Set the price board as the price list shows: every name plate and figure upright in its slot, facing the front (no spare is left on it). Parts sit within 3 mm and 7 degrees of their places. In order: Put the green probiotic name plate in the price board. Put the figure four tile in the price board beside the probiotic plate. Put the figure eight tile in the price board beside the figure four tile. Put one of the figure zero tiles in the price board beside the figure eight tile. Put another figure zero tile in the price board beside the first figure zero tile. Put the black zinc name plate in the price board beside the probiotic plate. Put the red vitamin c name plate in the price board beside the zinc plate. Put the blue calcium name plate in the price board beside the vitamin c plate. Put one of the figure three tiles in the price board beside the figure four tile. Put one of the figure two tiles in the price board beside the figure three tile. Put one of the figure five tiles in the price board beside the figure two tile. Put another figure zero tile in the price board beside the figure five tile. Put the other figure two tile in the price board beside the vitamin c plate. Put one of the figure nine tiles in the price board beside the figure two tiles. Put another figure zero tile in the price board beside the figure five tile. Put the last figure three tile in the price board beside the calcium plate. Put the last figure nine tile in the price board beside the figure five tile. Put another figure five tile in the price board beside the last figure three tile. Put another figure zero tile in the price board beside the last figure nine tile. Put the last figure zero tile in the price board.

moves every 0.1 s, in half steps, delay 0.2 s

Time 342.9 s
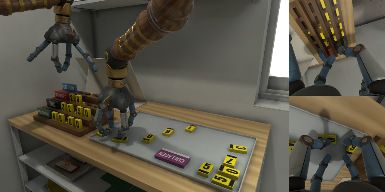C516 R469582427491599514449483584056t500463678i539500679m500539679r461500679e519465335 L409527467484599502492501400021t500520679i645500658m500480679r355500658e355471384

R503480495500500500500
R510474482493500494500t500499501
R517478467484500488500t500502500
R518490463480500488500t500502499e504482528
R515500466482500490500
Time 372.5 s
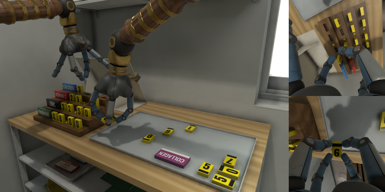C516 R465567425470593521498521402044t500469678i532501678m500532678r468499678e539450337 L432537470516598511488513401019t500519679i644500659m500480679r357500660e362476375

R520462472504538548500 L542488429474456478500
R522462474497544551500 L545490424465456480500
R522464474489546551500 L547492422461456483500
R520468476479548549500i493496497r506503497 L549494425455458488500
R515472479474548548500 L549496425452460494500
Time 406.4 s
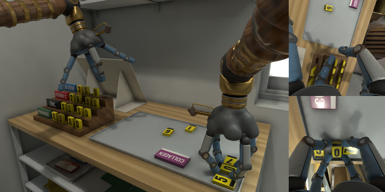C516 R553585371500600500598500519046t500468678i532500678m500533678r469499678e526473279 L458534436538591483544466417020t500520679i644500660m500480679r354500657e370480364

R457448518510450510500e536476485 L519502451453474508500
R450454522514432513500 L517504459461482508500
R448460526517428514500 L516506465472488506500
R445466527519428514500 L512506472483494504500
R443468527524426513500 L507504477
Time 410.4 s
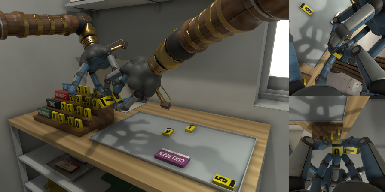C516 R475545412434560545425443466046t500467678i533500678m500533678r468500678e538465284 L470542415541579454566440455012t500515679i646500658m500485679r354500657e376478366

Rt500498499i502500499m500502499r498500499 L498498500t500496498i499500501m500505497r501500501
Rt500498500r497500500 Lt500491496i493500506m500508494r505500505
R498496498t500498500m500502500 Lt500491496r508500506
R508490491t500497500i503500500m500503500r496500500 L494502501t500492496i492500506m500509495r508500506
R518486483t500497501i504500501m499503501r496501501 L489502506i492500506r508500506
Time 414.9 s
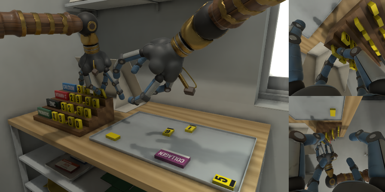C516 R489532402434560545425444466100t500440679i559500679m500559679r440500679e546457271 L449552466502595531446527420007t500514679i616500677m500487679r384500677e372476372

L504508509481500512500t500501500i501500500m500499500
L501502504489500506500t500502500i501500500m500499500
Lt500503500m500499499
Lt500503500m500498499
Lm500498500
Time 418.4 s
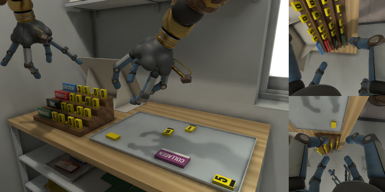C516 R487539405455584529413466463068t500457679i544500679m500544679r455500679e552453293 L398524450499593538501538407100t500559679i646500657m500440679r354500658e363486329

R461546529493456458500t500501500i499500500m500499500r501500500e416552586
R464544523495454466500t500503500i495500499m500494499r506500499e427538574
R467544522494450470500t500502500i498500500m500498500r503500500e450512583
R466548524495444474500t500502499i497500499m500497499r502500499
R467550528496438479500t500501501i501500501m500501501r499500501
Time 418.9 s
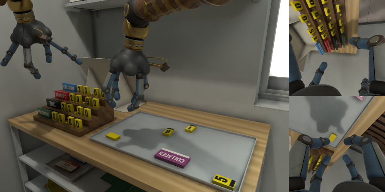C516 R478552414484598510428495431058t500460678i538500678m500538678r461500678e533464317 L398524450499593537501538407100t500559679i646500657m500440679r354500658e363487329

R467552528497432483500t500502499i497500499m500497499r503500499
R466554525499428485500t500505499i493500498m500492498r507500498
R466556524498426491500t500499500i501500500m500501500r500500501
R471554522499430496500t500498501m500504501
R478550518500454498500
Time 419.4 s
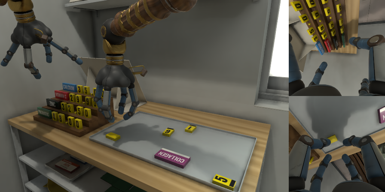C516 R470567421498600500483500402050t500464678i534500677m500533677r465500677e524456344 L398524450499593537501537407100t500559679i646500657m500440679r354500658e363487329

R486542509502478498500i502500501
R491524502r499500500
hold
hold
hold
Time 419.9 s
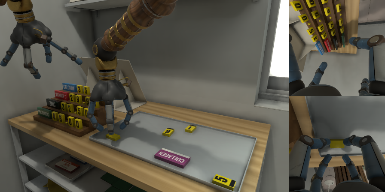C516 R465578425501600499513499401058t500461679i539500679m500538679r462500679e517456351 L398524450499593537501537407100t500559679i646500657m500440679r354500658e363487329

hold
hold
R500498498 L502500498
R502498498
hold
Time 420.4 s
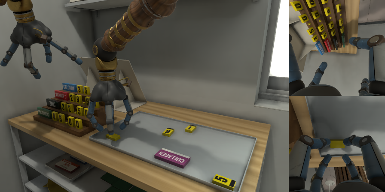C516 R465578425500600500512500401058t500461679i539500679m500538679r461500679e517456350 L398524450499593537501537407100t500559679i646500657m500440679r354500658e363487329

hold
R500502498
R501512496
R503522495500502502500
R503528497
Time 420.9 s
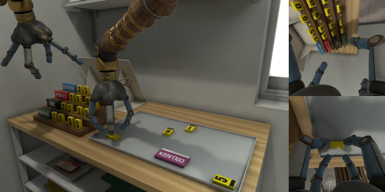C516 R466579425500600500512500401058t500461679i539500679m500538679r461500679e516456350 L398524450499593537501537407100t500559679i646500657m500440679r354500658e363486329

R500528498
R499522496
R498514498t500502500i497500500m500498500r503500500
R500506498t500508500i492500500m500492500r509500500
R500502498t500506500i495500500m500495500r505500500
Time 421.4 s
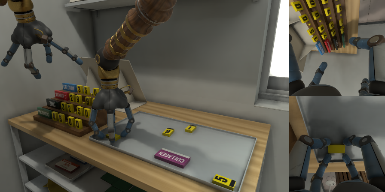C516 R466586425499600499512499401057t500462679i538500679m500538679r462500679e512458350 L398524450499593537501537407100t500559679i646500657m500440679r354500658e363486329

Rt500503499i494500498m500495498r506500498
Rt500505497i491500496m500492496r509500496
hold
Ri494501498m501493498r507499497
R501500496i496502499r505497498
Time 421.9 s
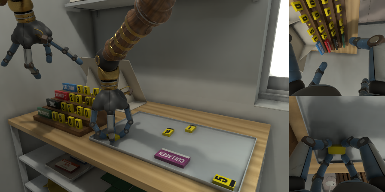C516 R466586425499600500512500401045t500467678i530499677m499532677r470502678e512458350 L398524450499593537501537407100t500559679i646500657m500440679r354500658e363487329

Rr504496498
R501494496
R501482496
R505460497502502502500i495503498m503495498r504495498
R507442497506504509500e554486477
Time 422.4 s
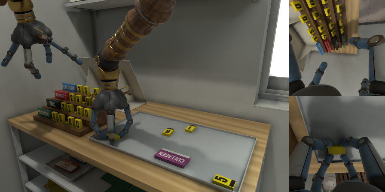C516 R466585425500600500511500401044t500468678i531498678m498531678r470502677e513458350 L398524450499593537501537407100t500559679i646500657m500440679r354500658e363487329

R513442495514510521500t500505498i495504498r504494499e580480462
R516450491518518530500e592474450
R519454490519524537500e592472444
R519456488516534540500e582470440
R521460488511544545500e562492421 Lt500499500
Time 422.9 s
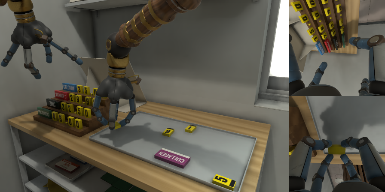C516 R469570424480597515497514401044t500468678i530499677m498531678r470501678e535453338 L398524450499593537501537407100t500559679i646500657m500440679r354500658e363487329

R519464490504552548500m505495498e535518403 L509492496497506497500t500494500m500506500
R517468489498558549500e513532401 L529480488493516494500t500488500m500511500
R516470491490560549500e499534410 L549476482488530491500t500488500m500512500
R514474493484560548500 L564484479480548488500t500488500m500512500
R513476495478558546500 L572492479479560483500t500488500m500512500
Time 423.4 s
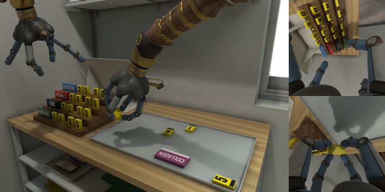C516 R473561422454582533445503416044t500468678i530499677m499531678r470501678e544457313 L405521447507594532491533406080t500549679i646500657m500449679r354500658e363486333

R511478496472558545500 L574500477483564482500t500488500m500512500
R511482494468556542500 L574506477489566483500t500488500m500512500
R508482493468554542500i496505498m506495498r504494498 L572510477496566483500t500488500m500512500
R509482494466552544500 L571512474500566482500t500487500m500512500
R508484493462552543500 L571514474504568480500t500492500m500513500
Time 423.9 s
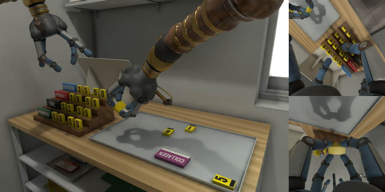C516 R477555421443570542418457462044t500468678i530499677m499531678r470501678e538464297 L427521441532594508442527423044t500530679i646500657m500467679r354500658e362485344

R507484495459550540500 L568514478508568479500t500494500m500506500
R507484497459550540500e490508490 L568516478513566478500m500506500
R505486497459548540500 L566518477517564479500t500496499i499500501m500504498
R505488495457548540500 L564518479519564477500t500493497i495500505m500509496r503500503e498494530
R505486495455548539500 L564520477521562476500t500500499i501500500m500502500r500500499e498494530
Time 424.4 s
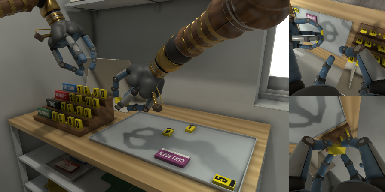C516 R479550420438564546439424523044t500468678i531499677m499531678r470501677e534468291 L447526434547588491414544475022t500520679i646500657m500479679r354500658e363484351

R505486495455548539500 L562520478525560477500t500502501i501500499r499500499
R503488497453546539500 L562522476527560477500
R504488499453546539500 L560524478530558476500i502500498
R502486498461538530500 L556524479525544481500
R502484498473526521500e505496503 L546520483513524488500i504500496
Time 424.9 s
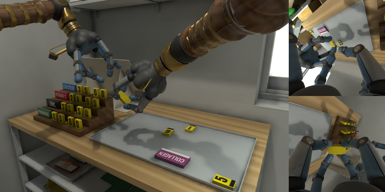C516 R481547420436561547491433574044t500468678i531499677m499531678r470501677e531470288 L465532428556580480428559536020t500520679i643500660m500481679r354500657e364482358

R500486500485514511500 L531514488505508495500
hold
Li504500496
R497498497
hold
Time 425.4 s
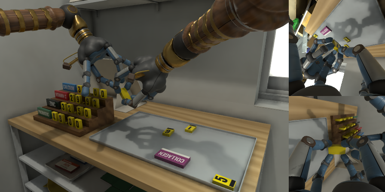C516 R482545420436560547508444582044t500468678i531499677m499531678r470501677e532469288 L473535426558579478435560547020t500520679i643500660m500481679r354500657e365481360

hold
hold
L496498499
L496498499
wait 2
L503510495500502500500
L510522492498504500500
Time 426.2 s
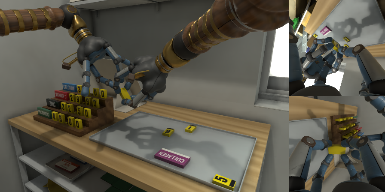C516 R481545420436560547507443582044t500468678i531499677m499531678r470501677e532469288 L472535426558579479435560547020t500520679i643500660m500481679r354500657e365481360

L512524490
L510518490
L506514489
L504508493t500497500i503500497m500503500
L501504494t500494500m500505500
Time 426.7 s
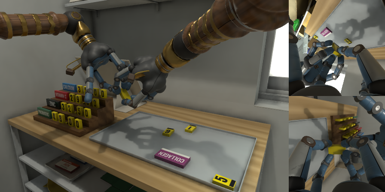C516 R481545420436560547507443582044t500468678i531499677m499531678r470501677e532469288 L476541423557579477436561547020t500520679i643500660m500481679r354500657e366481361

Rt500504499i496504499m504496498r503496499 L501502496m500506500
Rt500501500i499502500m501499500r501498500 Lt500494500m500506500
R498496500t500499500i501500500m500501500r499500500 L498496500t500499499m500506499
Ri502500500m500502500r499500500 Lt500497498m500503498
Rt500498500i502501500m501502500r498499500 Lt500494496i502500498m500507495r503500502
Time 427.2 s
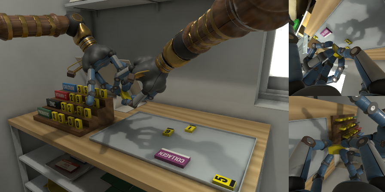C516 R482545420436560547507443582046t500467678i531498678m498532678r469502678e532469288 L476541423557579477436561547009t500515680i642500661m500486680r354500657e366481361

Rt500498500i502501500m501502500r498499500 Lt500491496i497500502m500509494r507500506
R499496496i502501500m501502500r498499500 Lt500492496i494500505r508500506
R508492490t500498500i503500500m500503500r497500500 L494502501i493500505r508500506
R518484481i502500500m500501500r498500500 L491504504i495500504m500510495r508500506
R525478479t500499500i502500500m500502500r497500500 L491502502t500494497i496500503r508500505
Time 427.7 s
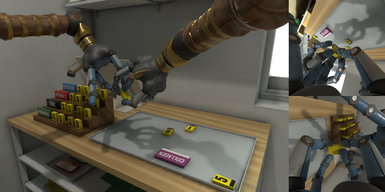C516 R482544419436560547507443582051t500464678i534499678m499535678r467502678e533469287 L476542423557579477436561547007t500513679i635500667m500486679r362500664e366481361

R525474477t500499500i502501500m501502500r497499500 L492498500i494500504r508500505
R537462469i503501501m501503501r497499501 L484488509i497500502r508500505
R549448461t500499501 L471476520498498502500r508500505
R554446458r498499501 L464468525486486507500i499500501r508500505
R550448459t500499500e530472464 L464468525475470513500i498500501r509500504
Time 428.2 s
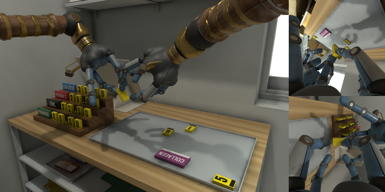C516 R491537413436560548507443582056t500462678i537500678m500537678r463501678e537466280 L473541425557579477436561547008t500513679i629500671m500486679r373500671e366481361

R537460469e524476474 L472476518464458517500i499500501r507500504
R523476480e515486487 L479484512459452520500
R508488491 L486490509456450523500i499500501r503500501
L490490508456448523500i500500499
R496500501500500502500 L493492505458448524500
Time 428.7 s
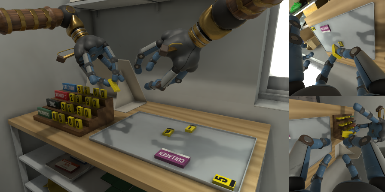C516 R502527405436561548507443582057t500461678i538500679m500538679r462500679e543459270 L466534430555579473418557503008t500513679i628500672m500486679r383500677e365480365

R494500501 L493494503458448526500
R494500501 L493494503460448526500
R494500501 L496494501460450526500
R491502502 L498498500460450526500
R491502502 L498498500461448529500
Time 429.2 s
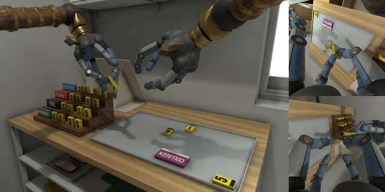C516 R501527405435560547508444582057t500461678i538500679m500538679r462500679e543460270 L465533432550580467422526443008t500513679i622500675m500487679r385500677e368478369

R491502502 L498498500463448529500
R491502502 L501500496463448529500
R492502500 L503502497463448531500
R494502501 L503502495463448531500
R496502501 L503502495465448531500
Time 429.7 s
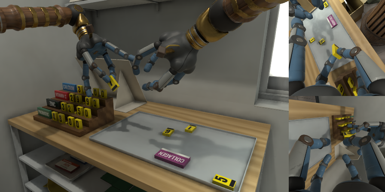C516 R500528406435560547508444582057t500461678i538500679m500538679r462500679e543460271 L465533431546580461465476410008t500513679i622500675m500487679r385500677e372476374

R494500501 L506504493464448533500
L508506493466448534500e516486520
R494500501 L510508490466448534500e517486518
R489506504 L513508488466448536500e521488517
R482512508 L515512485468448536500
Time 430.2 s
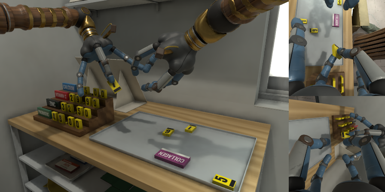C516 R499529407435560547508444582057t500461678i538500679m500538679r462500679e542461272 L468535430541579455523444421008t500513679i622500675m500487679r385500677e376473377

R472520517 L520516482473454531500
R464528525 L527520479478462526500
R462532527 L527522479486478516500
R462530523 L522518482
R472522517 L511510486
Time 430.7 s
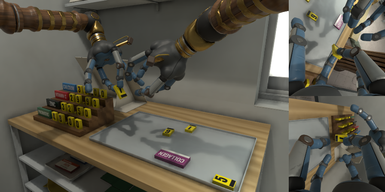C516 R493534412435560547508444582057t500461678i538500679m500538679r462500679e539464277 L474540425538579451563440451008t500513679i622500675m500487679r385500677e381472378

R481512510
R491504502
hold
hold
L496498499500498500500
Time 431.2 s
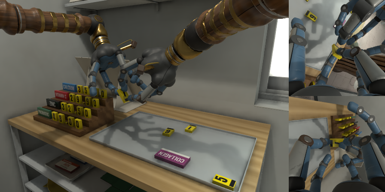C516 R488539415435560547508444582057t500461678i538500679m500538679r462500679e536467282 L477542423538579451564440452008t500513679i622500675m500487679r385500677e383471378

R496498499
R496498499 L496498499500500500500
hold
hold
hold
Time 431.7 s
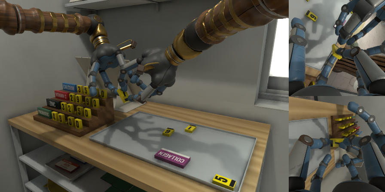C516 R488539415435560547508444582057t500461678i538500679m500538679r462500679e536467281 L476542424538579452564440452008t500513679i622500675m500487679r385500677e383471378

R496498499
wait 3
R487504501500502500500
R480512508500504502500
R475518513
R474518515
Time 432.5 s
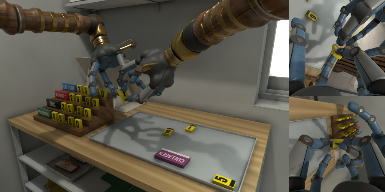C516 R486540416436560548509444582057t500461678i538500679m500538679r462500679e534468282 L476542423538579452564440452008t500513679i622500675m500487679r385500677e383471378

R479514512
R484512509t500502500i498500500m500498500r503500500
R489506506t500508500i492500500m500492500r508500500
R491502502t500511500i489500500m500489500r511500500e502498511
Rt500502499i495500498m500495498r505500498
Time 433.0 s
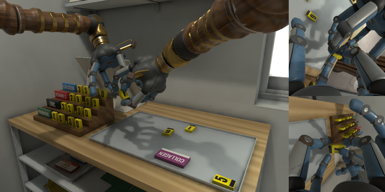C516 R481545420436559548510444582053t500464679i536500679m500536679r464500679e531470286 L476542424538579452564440452008t500513679i622500675m500487679r385500677e383471378

Rt500502497i493501496m500494496r507500495
Rt500502497r507499495
Rm502496498r505498497 Lt500495497i506500497m500507496
Ri495502498m502497499r503497499 Lt500498499i502500499m500502499
Lt500501500i499500500m500499500
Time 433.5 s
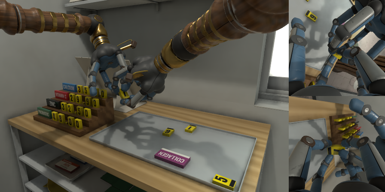C516 R481545420436559548510444582044t500467677i532499678m499530677r470501677e531470287 L477542423538579452564440452008t500514679i623500675m500487679r385500677e383471378

Rr503497499 Lt500501500m500498500
Rm503497499r503496499 Lt500502500i498500501m500498500
Lt500502499m500497500
Lt500504499i508500495m500495500r490500495
Li515500490r480500489
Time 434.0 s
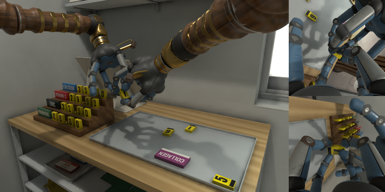C516 R481545420436559548510444582044t500467677i532499678m499531677r469501677e532470287 L476542424538579452564440452013t500517680i622500675m500484679r385500677e383471378

hold
Li513500491r485500490
Li510500492r489500492
Ri495503498m504497499r503495499 Li508500493r491500493
Lr493500495
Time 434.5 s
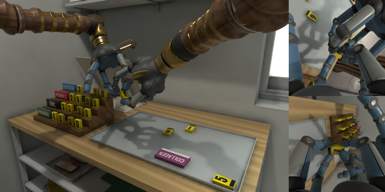C516 R481545420436559548510444582044t500467677i532499678m499531677r469501677e532470287 L476542424538579452564440452020t500520679i639500663m500480679r364500665e383471378

Lr495500496
Li504500496
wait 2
L493492503
L489482506
L483470513
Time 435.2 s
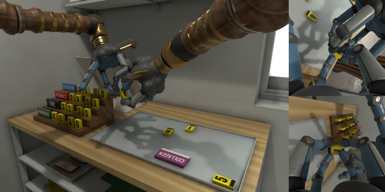C516 R481545420436559548510444582044t500467677i532499678m499531677r469500677e532470287 L476541424538579452564440452021t500520679i643500660m500480679r354500657e383471378

Rm505497499 L476462515
L474458515500502502500
L475462513
L481472510500502502500
L487482505
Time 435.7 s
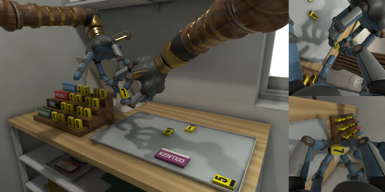C516 R481545420436559548510444582044t500467677i532499678m499531677r469500677e532470287 L471533427537579452564440452021t500520679i643500660m500480679r354500657e381472378

L494490501
hold
hold
Ri494503497m506497499 L497498497
R501496496 L494496499
R518484483 L489492502
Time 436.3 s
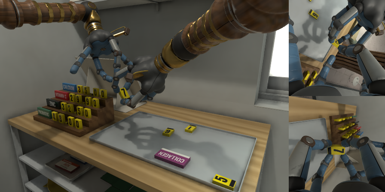C516 R481545420436559548510444582044t500467677i532499678m499531677r469500677e532470287 L469530429536579451564441452021t500520679i643500660m500480679r354500657e380471379

R539476470505498497500 L483488504504502499500t500502500m500497500
R555486465518482483500 L473484502513502495500t500508500m500492500
R561502464533466470500 L465482501524504491500t500513500m500486500
R563512464539458463500 L454482503537508489500t500516500m500483500
R564518467539454459500 L447482501545512489500t500512500
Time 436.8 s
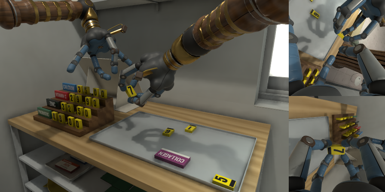C516 R491542414437561548497436577044t500467677i532499677m500531678r469500677e536466279 L465527430538582457562443447030t500525679i643500660m500476679r354500657e376475374

R566522467536454457500 L439482497549516490500m500492500
R566524467532454456500e533474501 L433486496554520495500
R571528464526454454500e538470504 L431490496555526501500
R575530465522454454500e540468506 L434492494552530507500
R577534465516454454500e542464513 L434494494548534516500
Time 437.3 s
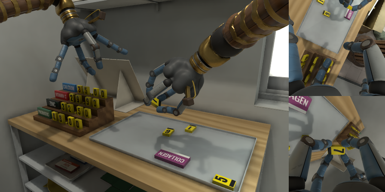C516 R510549405442569544443427539044t500467677i532499677m500531678r469500677e544460277 L450523431541591491548470418060t500540679i643500660m500461679r354500657e366484349

R577536463508456453500 L436496493544536524500
R580540462498460451500 L438496493538538531500
R580544462492462451500 L442498494531540535500
R579548464484466452500 L448498495523538536500
R577552463476472450500 L456498495517532534500
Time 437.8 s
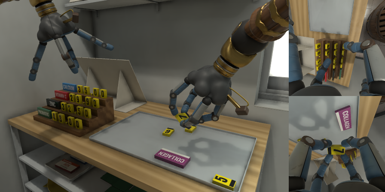C516 R533560394461587529409459501044t500467677i532499677m500531678r469500677e555450282 L432521430525595518517514402060t500540679i643500660m500460679r354500657e363486331

R575558467470480451500 L466500497512526531500i505500496
R570562470469486454500e506486587 L472500498507520526500
R554556475480494469500e494498564 L476498499503512515500i503500497
R534544483491500486500 L480498498501504506500
R513536486 L487498495i499500501
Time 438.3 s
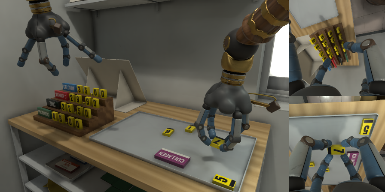C516 R555577385496600502401497484044t500467677i532499677m500531678r469500677e559444299 L422521430505596526485526405060t500540679i646500657m500460679r354500657e363486329

R499530494
R498522498
R496514499500500498500
R496508499
R498504500i496502498m504498498r502496499
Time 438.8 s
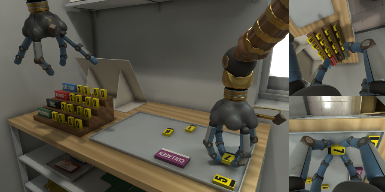C516 R559585382499600500401499485044t500467677i532499677m500531678r469500677e555448303 L420521429504596526484526405060t500540679i646500658m500460679r354500657e363486328

Rt500501500i499501500m501499500r501499500
Rt500499500i501500500m500501500r499500500
Rt500498500r498500500
Rt500497500i502500500m501502500r497499500
Ri503500500m501503500
